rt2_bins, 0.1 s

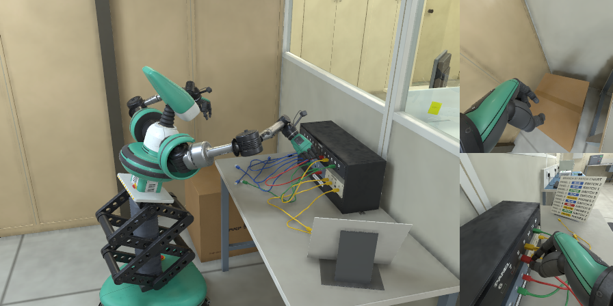R 698 -362 950, 61 -17 -77, -26 -97 1, 0, tips 15 39 125, 16 55 126, 7 44 71, -9 41 63, -21 40 57. L 490 345 962, 14 -17 -98, -76 -65 0, 14, tips 15 -27 124, 15 -68 126, 6 -43 74, -10 -40 66, -21 -39 59. Base. Camera -521 -1749 1776, 44 80 -41, 88 -48 0

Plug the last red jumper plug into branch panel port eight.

0 130 127 128 128 128 128 255 128 129 127 128 127 127 128 128 128 128 128 128 128 128 128 128 128 128 128 128 128 218 128 128 128 128 128 128 128 128 128 128 128 128 128 128 128 128 128 128
